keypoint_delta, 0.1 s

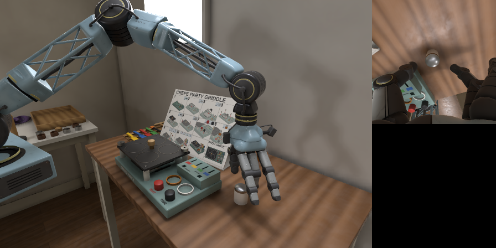R 162 387 573, 0 100 -2, 23 -2 -97, 81, tips 0 -53 176, 30 124 157, 0 51 178, -30 124 157. Base. Camera 484, -1 34 94, 100 3 0

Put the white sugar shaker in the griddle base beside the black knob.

R500505502502500493498501507t500506500i500499501m500495500r500499501 B500500500
